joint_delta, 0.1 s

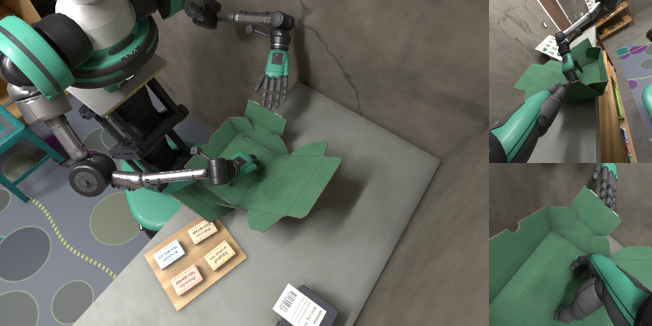R joints 40 17 -48 81 65 -71 -50, 463 23 818, 0 1 -100, 3 100 1, 81, tips 15 -1 125, 21 95 126, 4 95 125, -12 95 122, -28 94 107. L joints -6 37 21 115 81 -86 -55, 383 299 917, 9 -14 -99, -47 87 -17, 29, tips 55 -104 74, 26 -144 97, 5 -153 102, -17 -142 102, -39 -121 88. Torso joints 298. Base. Camera 754 -344 1755, -28 38 -88, 80 61 1

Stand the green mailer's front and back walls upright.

R528491514433535488435501t500500500i500500500m500501500r500501500l500502499 L544508466506486506506500t500500500i500500500m499500500r500497496l500498497 B500500500
